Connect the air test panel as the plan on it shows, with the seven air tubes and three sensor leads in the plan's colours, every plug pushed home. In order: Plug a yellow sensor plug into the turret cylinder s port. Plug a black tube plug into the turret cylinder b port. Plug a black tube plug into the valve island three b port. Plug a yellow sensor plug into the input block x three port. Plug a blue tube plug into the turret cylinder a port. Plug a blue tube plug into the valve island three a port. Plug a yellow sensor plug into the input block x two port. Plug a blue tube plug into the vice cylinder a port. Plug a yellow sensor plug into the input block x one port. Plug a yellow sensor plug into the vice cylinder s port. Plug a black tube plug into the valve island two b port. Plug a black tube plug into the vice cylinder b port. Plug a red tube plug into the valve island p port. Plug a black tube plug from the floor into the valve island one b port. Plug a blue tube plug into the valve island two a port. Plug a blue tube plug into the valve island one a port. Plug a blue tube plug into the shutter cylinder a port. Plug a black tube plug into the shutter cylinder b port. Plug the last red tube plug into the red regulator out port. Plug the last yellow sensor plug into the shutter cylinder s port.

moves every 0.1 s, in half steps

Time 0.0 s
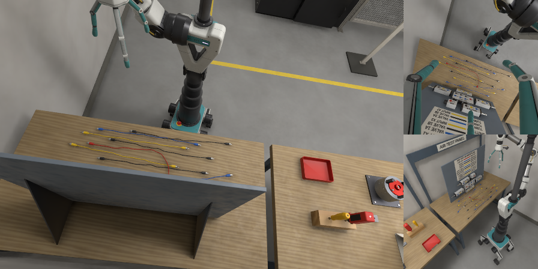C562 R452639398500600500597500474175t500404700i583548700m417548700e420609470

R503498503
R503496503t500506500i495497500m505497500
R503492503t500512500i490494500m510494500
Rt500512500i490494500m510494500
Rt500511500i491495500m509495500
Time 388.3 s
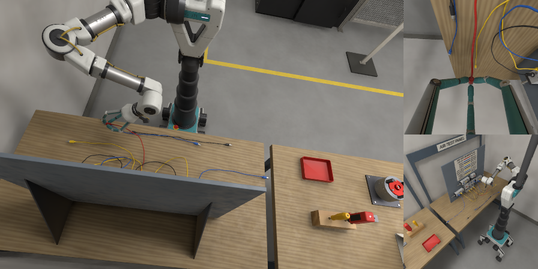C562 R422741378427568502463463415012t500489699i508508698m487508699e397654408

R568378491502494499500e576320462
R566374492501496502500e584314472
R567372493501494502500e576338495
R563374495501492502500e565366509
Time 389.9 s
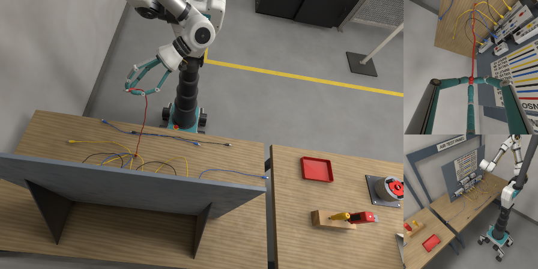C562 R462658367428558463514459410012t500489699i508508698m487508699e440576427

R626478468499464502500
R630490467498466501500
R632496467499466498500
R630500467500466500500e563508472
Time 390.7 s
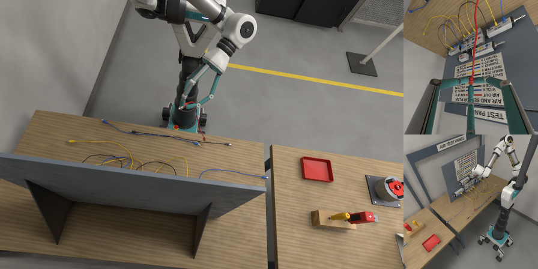C562 R507656353448558437549460422012t500489699i509508698m487508699e463577418

R628500466499466498500e556520476
R628500468500466500500e556522478
R630498467500466500500e553528473
R629500465500466500500e548536465
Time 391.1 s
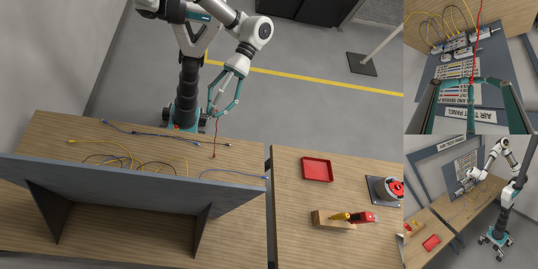C562 R530656346461558429563460433012t500489699i509508698m487508699e474581414

R629500463499466498500
R627500464499466498500
R628500466499466498500
R628498466500466500500e551532483
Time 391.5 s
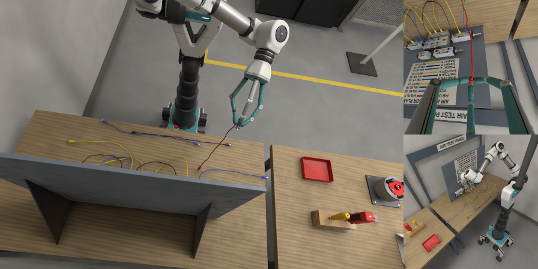C562 R553656339476559423574460446012t500489699i509508698m487508699e483588409

R628500466500466500500e554532487
R621498466498468501500e551532490
R587500477498476499500e533526491
hold
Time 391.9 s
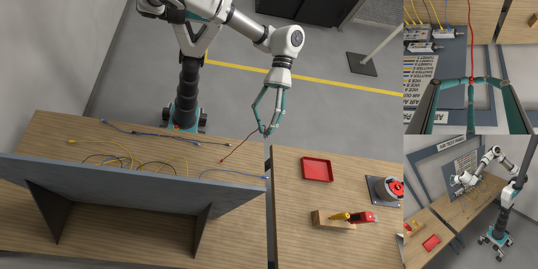C562 R574657333490559420583460460012t500489699i509508698m487508699e493593407

hold
hold
hold
hold
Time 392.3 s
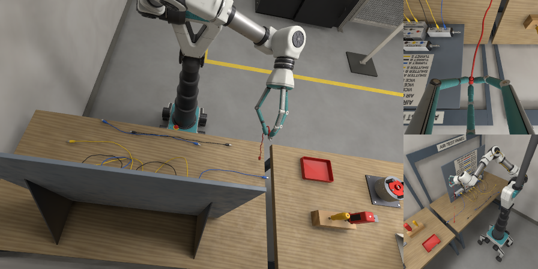C562 R576657333492558419583460463012t500489699i509508698m487508699e493594407

hold
hold
hold
R499498504
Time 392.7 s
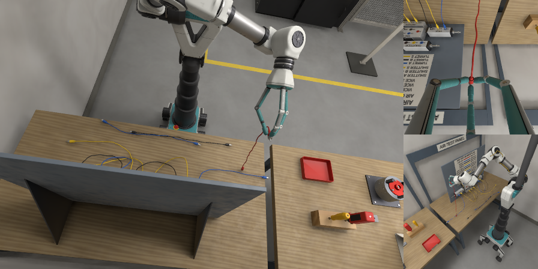C562 R576657333492558419583459463012t500489699i509508698m487508699e493594407

hold
hold
hold
R501498502
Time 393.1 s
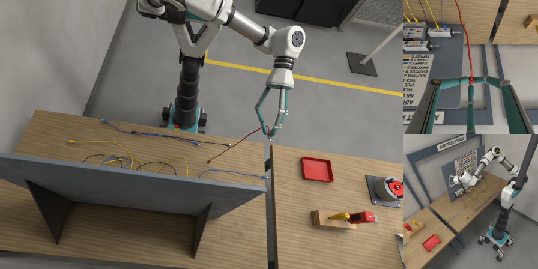C562 R576657333492558419583459463012t500489699i509508698m487508699e493593407

hold
hold
R525504493500492500500
R562514478502482499500
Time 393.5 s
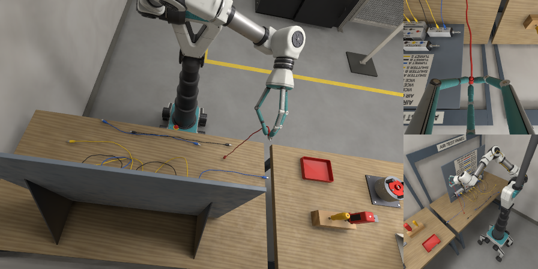C562 R576657332493558419584460463012t500489699i509508698m487508699e493594407

R572540467502482499500
R546574464504490501500e533550476
R498596471504502501500e513544473
R454602484506512498500e492532473
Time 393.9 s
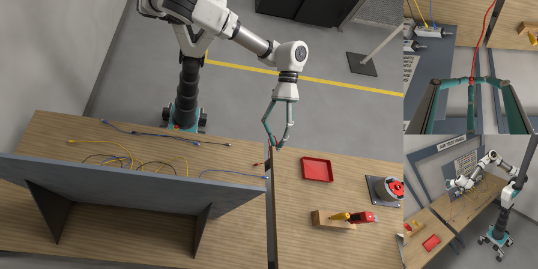C562 R585668327498560420586461468012t500489699i509508698m487508699e499602403

R425600492506520498500
R412598496506522498500e463544458
R408598499506524498500e459556451
R408598499506524498500
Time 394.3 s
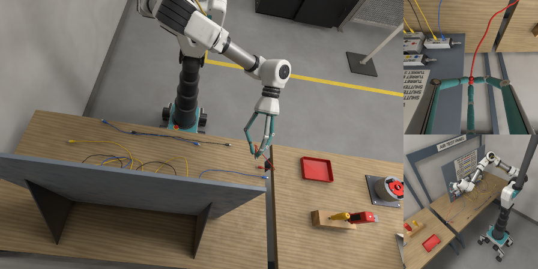C562 R571686325489563423581461456012t500489699i509508698m487508699e493608396

R406596498506524500500
R406592500504524501500
R402588501504522501500
R397584502504518499500e450526477
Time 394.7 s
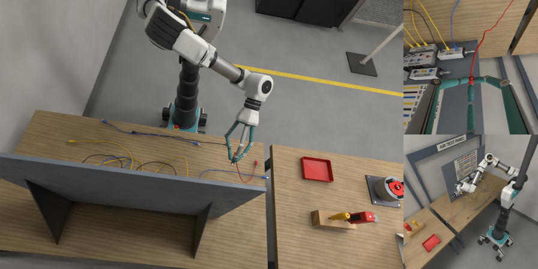C562 R554702325479565427574462445012t500490699i509508698m487508699e487616391

R391576504504514499500e438518480
R386570508504512499500e431514482
R380560509e421512485
R378556510502506501500e413510487
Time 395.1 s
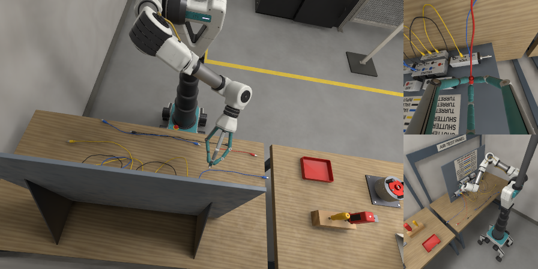C562 R534715325474567430570463439013t500490699i510508698m487508699e475618388

R374552511502504501500e408510491
R375548513e405510496
R373546513502502499500e386530495
R375546515502502499500e361566494
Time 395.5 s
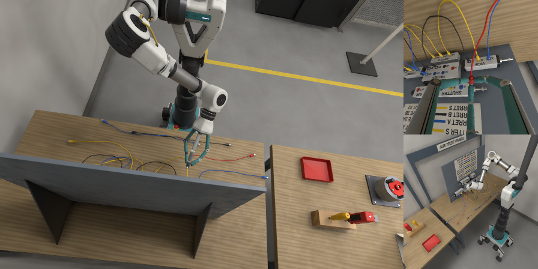C562 R512724327473567431569463437013t500490699i510508698m487508699e458620386

R375548513e344598499
R374548511e335618512
R374546511501502502500e340624529
R375546513e345620546
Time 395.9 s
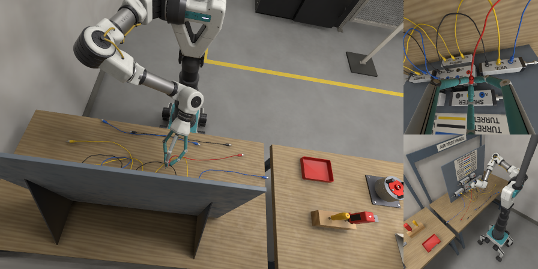C562 R490733329473568432568464436013t500490699i510508698m487508699e431638388

R383552504500498500500e355620562
R395556488498490501500e369606573
R421558471498482501500e397592569
R456556454498474501500e430564553
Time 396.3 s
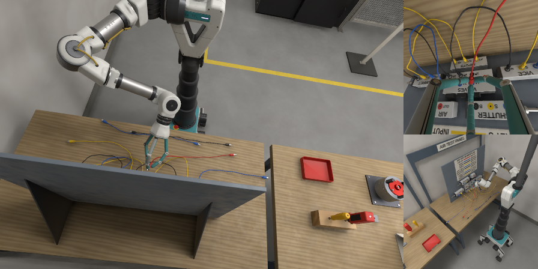C562 R471742327476569432571464439013t500490699i510508698m487508699e408657399

R491548446498470501500
R513538444498468501500
R520528453498472501500e487530514
R517520466499480498500e489532513
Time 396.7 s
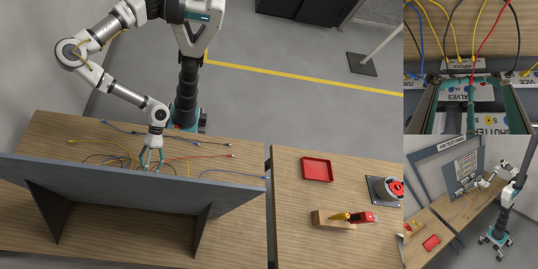C562 R471750319486568428579464451013t500490699i510508698m487508699e405663402

R511512480499488498500e487526514
R507504490
hold
R504498501500498500500
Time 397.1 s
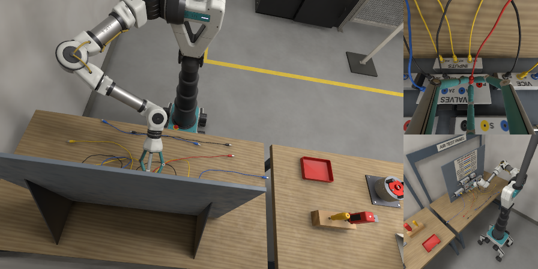C562 R473752315492568427582464457013t500490699i510508698m487508699e404666403

hold
hold
R502498501
hold
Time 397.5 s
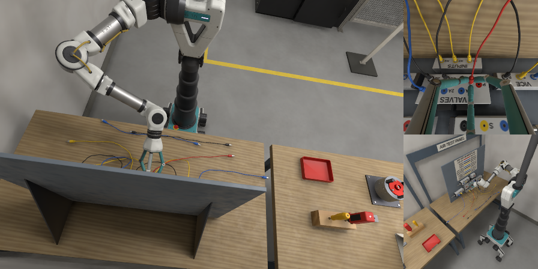C562 R473752315493568427583464457013t500490699i510508698m487508699e404666403

hold
hold
hold
hold
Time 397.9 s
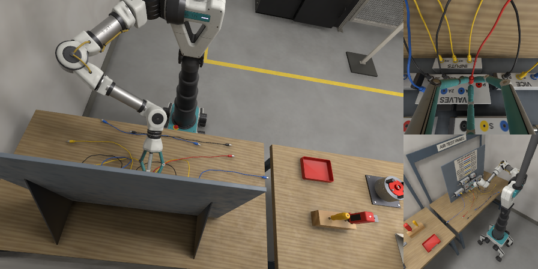C562 R473752315493568427583464457013t500490699i510508698m487508699e404666403

hold
R504496501
hold
hold
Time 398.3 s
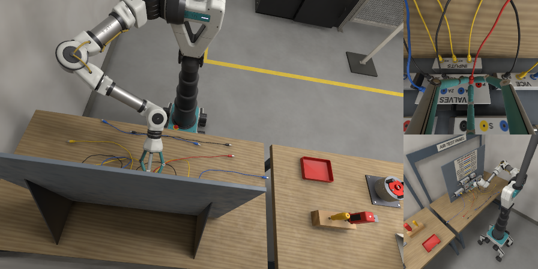C562 R473752315493568427583464457013t500490699i510508698m487508699e404666403

hold
hold
hold
hold
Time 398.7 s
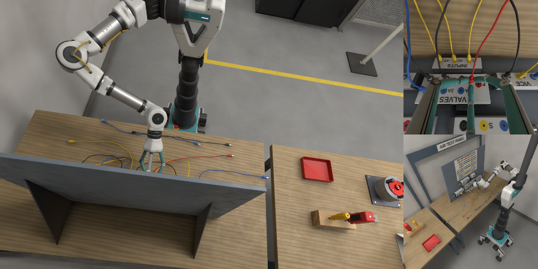C562 R473752314493568427583464457013t500490699i510508698m487508699e404666403

hold
hold
hold
hold
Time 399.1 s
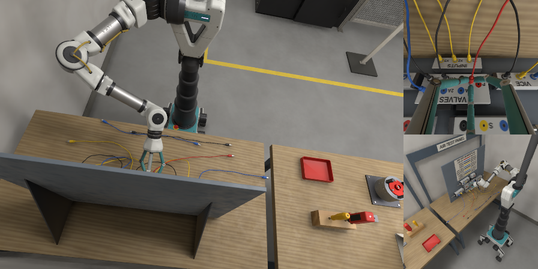C562 R474752314493568427583464457013t500490699i510508698m487508699e404666403

hold
hold
hold
hold
hold
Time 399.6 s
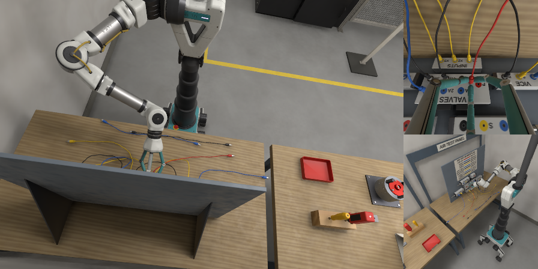C562 R474752315493568427583464457013t500490699i510508698m487508699e404666403

hold
hold
hold
R509498495504496499500
R516498489508492500500
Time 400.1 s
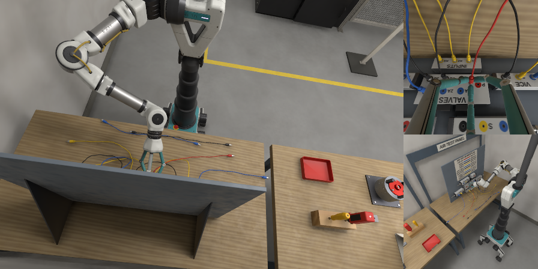C562 R474752314493569428583464457013t500490699i511507698m487508699e404666403

R524498481512488499500
R527498478514486498500
R521498473512490499500
R515498473510492499500
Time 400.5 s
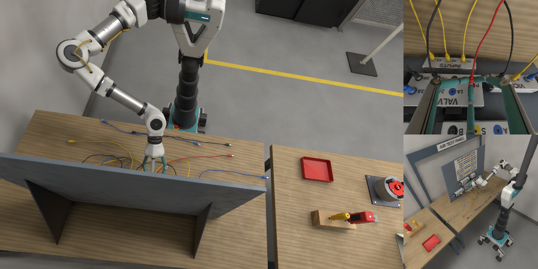C562 R478753310499575433586466461013t500490699i511507698m487508699e406663401

R508498477
R505496482
R502496487
R503496489
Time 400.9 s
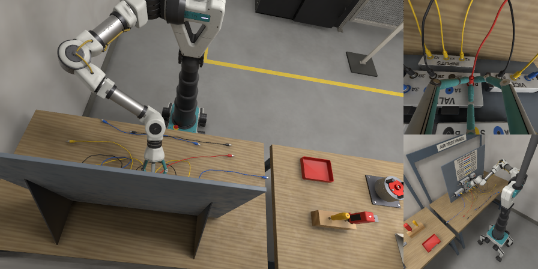C562 R479753307500576435586467462013t500490699i511507698m487508699e408662399

R502496491
R502496491
hold
hold
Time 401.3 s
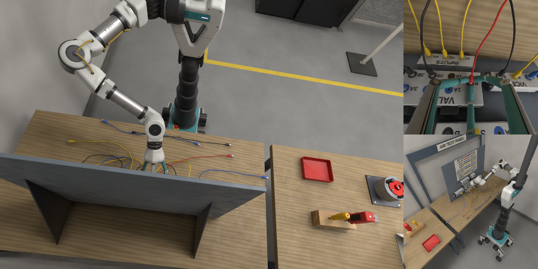C562 R479753306500576435586467461013t500489699i512506699m487507699e409662399

R501496496
Rm499501501
hold
Rm497501502
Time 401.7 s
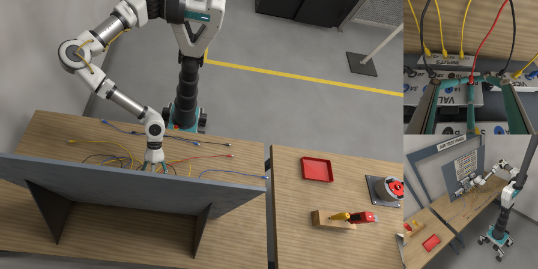C562 R479752306500576435586467461013t500489699i512506699m487507700e409661399

hold
Rm496501501
hold
hold
R501498496t500505499i495495498m500500499
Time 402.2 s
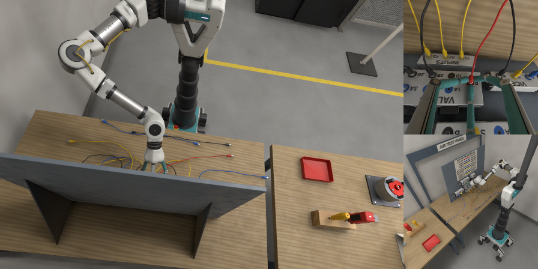C562 R479752306500576435586467462013t500489699i512506699m487507700e409662399

Rt500499500i500500501m500500501
Ri501500500m499501500
Rt500499500i501501500m497502501
Rt500498499i501501499m495503500
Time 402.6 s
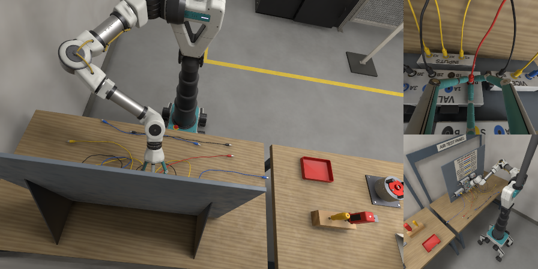C562 R479752305500576434586467462014t500487700i514507699m490506699e409662399

Rt500497500i502501500m494504501
Rt500494500i504502500m491505501
Rm490506501
Ri501501500m489506501
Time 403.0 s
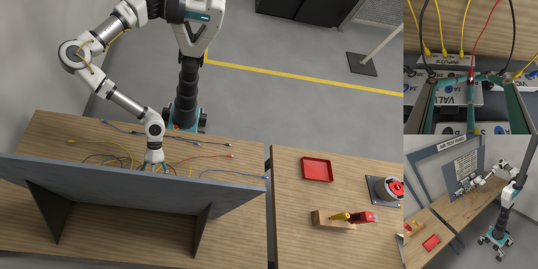C562 R479753306500576434586467462022t500481700i517509699m488507699e409662399

Rm489506502
R502496499498500501500m488506502
R502498501492502502500m488507502e497506503
R501502504484502502500m487507502e492522509
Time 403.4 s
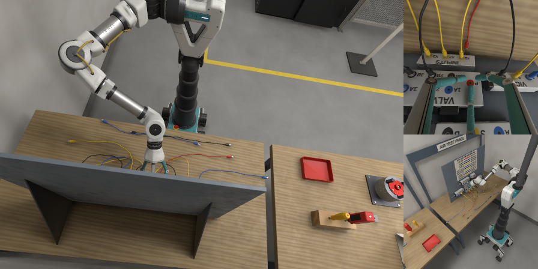C562 R479753306500575433586466462024t500480700i517510699m486508698e408662399

R502506508475504501500
R501510512467506501500m489506503
R502512516463506500500m490505503
R503512518459506501500e501570516
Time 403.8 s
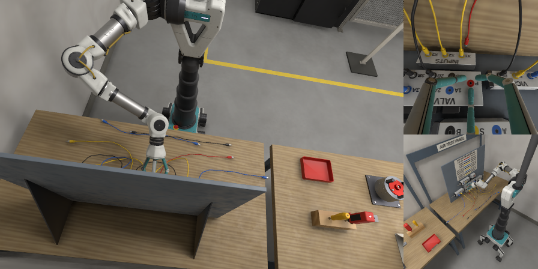C562 R479754307497562422585461466030t500480700i517510699m478513700e407671401

R504512520459506501500m496502501
R505514519457506504500m500500501
R507514519459506503500m507496499
R507514519461504503500m508495498
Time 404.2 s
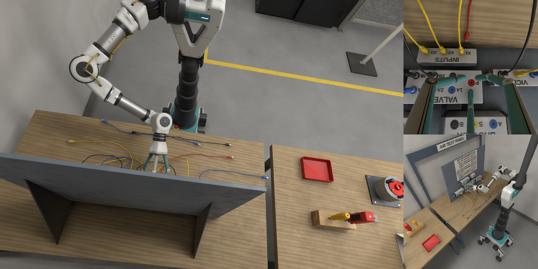C562 R479755309493542409585455473031t500480700i517510699m477513701e409683403

R507512517468504503500m507496498
R504508513474502503500
R503504510482502501500
R504502505488502501500e508512500
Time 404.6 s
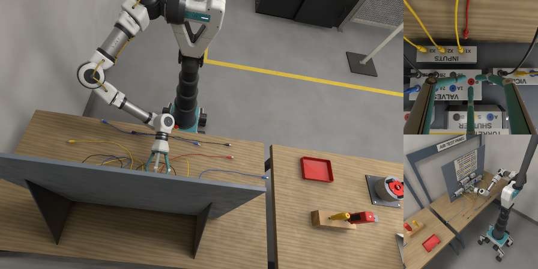C562 R479756310491526404585452479026t500480700i517510699m483510699e412691405

R503500503
hold
hold
hold
Rt500514498i484491495m517491494
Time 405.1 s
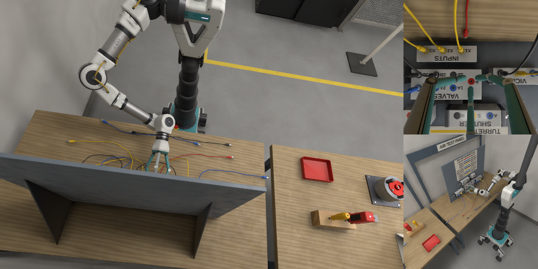C562 R479756310490524403585452480026t500480700i517510699m483509699e413692404

hold
Rt500514498i485491495m515491495
Rt500511497i490495496m509495497
hold
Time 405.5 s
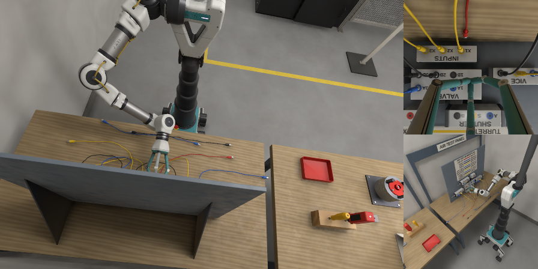C562 R479756310490524403585452480000t500494698i505502696m496502695e413692404

Rt500509497
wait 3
Rt500488501i509506504m490505504
R503494503t500486501i512507504m488507504
R503482510
R503466518502500499500
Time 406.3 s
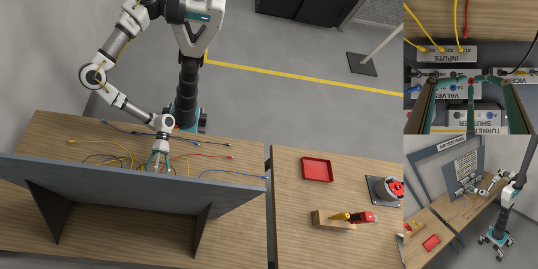C562 R479755311491524403585452480022t500482699i515509699m485509699e413691404

R503450524512500499500
R504440530524500497500e464446504
R507438531534500496500e461434503
R509444533541498497500e466426499
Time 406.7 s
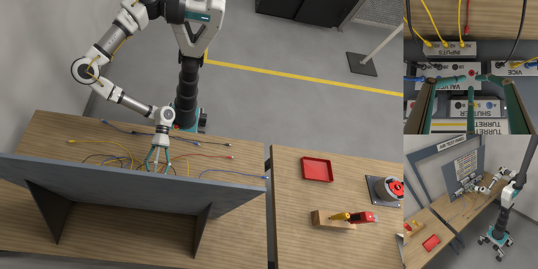C562 R479747315491535407584453474025t500481699i516510700m484509700e408684405

R520454534541490497500
R533464536537482500500
R548478538529472500500
R563490538520464503500
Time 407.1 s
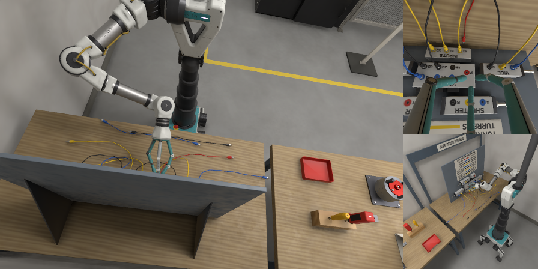C562 R484742322499555416587458472025t500481699i517510700m484510700e403673405

R568502535511458503500
R570508534507456502500e491482505
R571510532504454501500
R574510533504454501500
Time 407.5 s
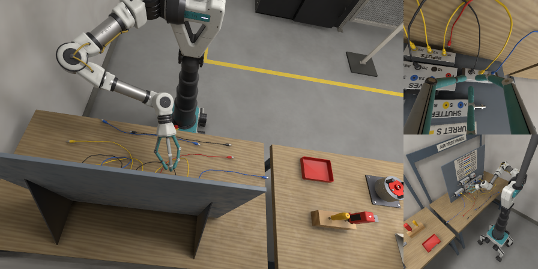C562 R496744327516559421591461489025t500481699i517510700m484510700e402670405

R573510531502454501500
R571512532503454503500
R573512531503454503500
R573510531503454503500e513480486
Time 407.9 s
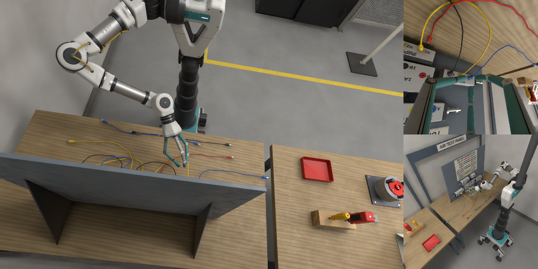C562 R509746333536561429592462514025t500481699i517510700m484510700e402669405

R573510531503456503500
R573510529503456503500
R575510529503454503500
R575512529503454503500
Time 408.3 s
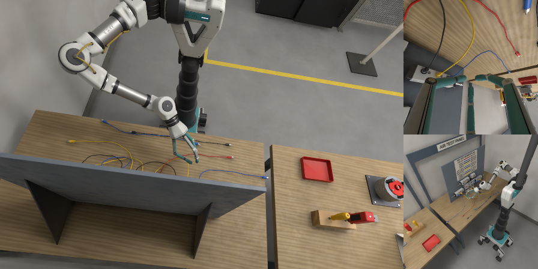C562 R524749339553563444584464539025t500481699i517510700m484510700e407665401

R575510529501454504500
R575510529501456504500
R575512529501456504500
R577510528501454504500
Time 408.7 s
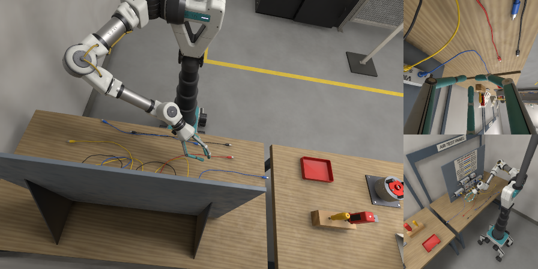C562 R536751344564565458574465558025t500481699i517510700m484510700e414662395

R579514529501454504500
R581520529501454504500
R588534533501456504500
R593548534499458504500
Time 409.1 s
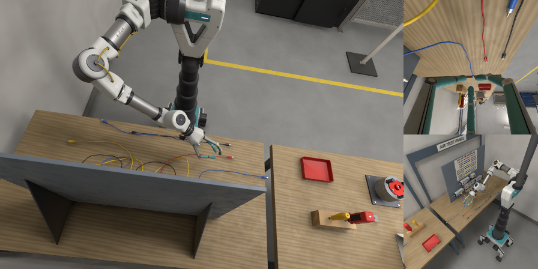C562 R552755351572567479554466577025t500481699i517510700m484510700e426660388

R591568536499466504500
R586578534499472502500
R571580530501482502500
R555574524
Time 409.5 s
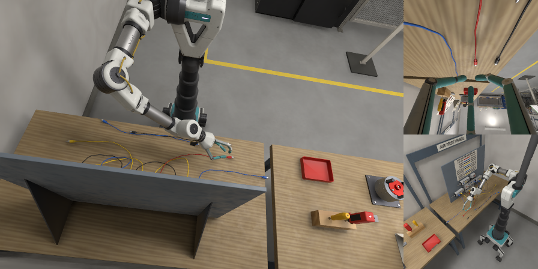C562 R567768358573568493539467586025t500481699i517510700m484510700e442668384

R538556516
R524538512
R512520507
hold
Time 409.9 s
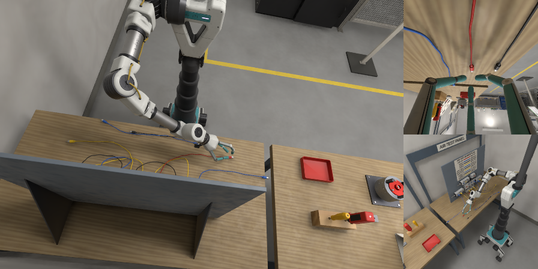C562 R572776360573568494538467586025t500481699i517510700m484510700e447676384

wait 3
R502500501
hold
hold
R502498501
hold
hold
R511512501500496500500i499499500m501499500
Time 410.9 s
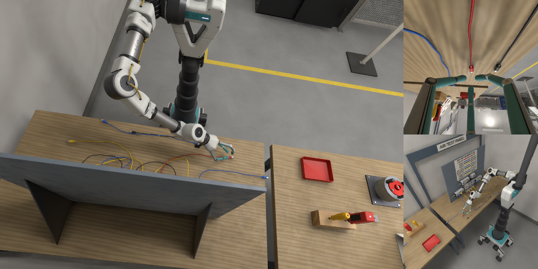C562 R572776360573568494538467586025t500481699i517510700m484510700e447676384

R516526499500492500500t500506498i491495497m509495497
R523544500500490500500t500502500i498499500m502499500
R523552500498490501500t500503499i495497498m505497498
R517546501t500510497i487493495m513492495
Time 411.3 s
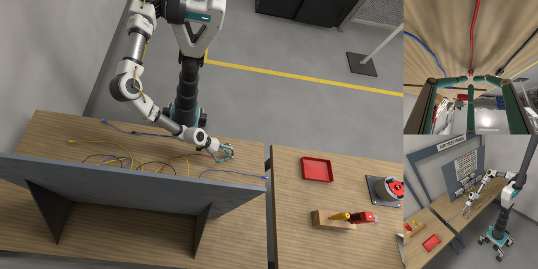C562 R575783360573568497534467588015t500484699i512507698m489507698e451681385

R509534502t500500501i499499500m501499500
R504518501500500500500i507504503m493504503
Rt500494503i511504504
Rt500496501
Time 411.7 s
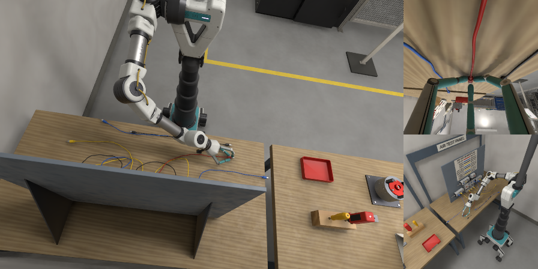C562 R576787360573568498533468589015t500486699i512508699m488507699e453685386

Rt500496501
hold
Ri504501501
Rt500496502i505501502
